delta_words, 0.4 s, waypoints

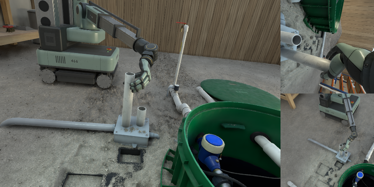R -16 261 647, -74 50 -45, 53 2 -85, 55, tips 15 11 124, 21 81 125, 4 82 125, -13 82 121. Camera 530, 5 41 91, 99 -11 0

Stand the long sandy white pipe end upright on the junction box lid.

R right 16 up 28 away 9 tipright 1 open 20t500489500i500512500m500512500r501512500
